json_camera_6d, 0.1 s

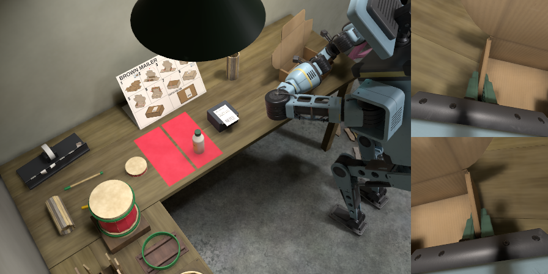R 529 -375 2120, -39 20 90, 67 -61 43, 8. L 398 -260 2025, -42 19 89, 66 -60 44, 7. Base. Camera 1531, -3 -59 -81
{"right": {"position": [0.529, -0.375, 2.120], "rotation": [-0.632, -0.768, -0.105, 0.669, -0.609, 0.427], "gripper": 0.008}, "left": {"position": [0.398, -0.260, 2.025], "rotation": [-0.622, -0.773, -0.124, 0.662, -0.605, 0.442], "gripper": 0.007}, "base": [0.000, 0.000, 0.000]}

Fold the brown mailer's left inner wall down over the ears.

{"right": {"position": [0.529, -0.373, 2.122], "rotation": [-0.629, -0.770, -0.106, 0.669, -0.606, 0.430], "gripper": 0.007}, "left": {"position": [0.396, -0.256, 2.029], "rotation": [-0.625, -0.773, -0.109, 0.649, -0.592, 0.477], "gripper": 0.001}, "base": [0.000, 0.000, 0.000]}
